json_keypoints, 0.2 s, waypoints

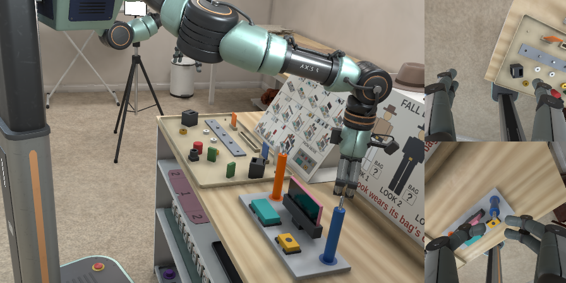R 338 -742 198, 0 0 -100, -82 -58 0, 28, tips 0 -23 129, 12 22 131, -12 21 130. L 567 183 218, 0 0 -100, 0 -100 0, 126, tips 0 75 145, 12 -74 147, -12 -74 147. Base. Camera -386 -1187 643, 57 71 -41, 80 -60 8
{"right": {"points": [337.8, -741.6, 317.5, 357.1, -728.0, 197.5, 318.1, -755.7, 197.6], "thumb": [0.0, -23.0, 129.5], "index": [11.5, 22.5, 131.1], "middle": [-11.5, 21.5, 130.3]}, "left": {"points": [566.4, 182.7, 337.8, 566.9, 109.6, 217.8, 566.8, 255.7, 217.7], "thumb": [0.0, 75.1, 145.4], "index": [11.5, -74.1, 146.5], "middle": [-11.5, -74.1, 146.5]}, "base": [0.0, 0.0, 0.000]}

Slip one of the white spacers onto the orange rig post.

{"right": {"points": [338.0, -742.4, 317.7, 357.4, -727.3, 197.8, 318.4, -755.7, 197.7], "thumb": [0.0, -22.9, 129.5], "index": [11.5, 22.3, 131.1], "middle": [-11.5, 21.6, 130.3]}, "left": {"points": [567.2, 182.5, 337.8, 567.0, 109.6, 217.6, 566.8, 255.7, 217.9]}, "base": [0.3, 0.8, 0.000]}
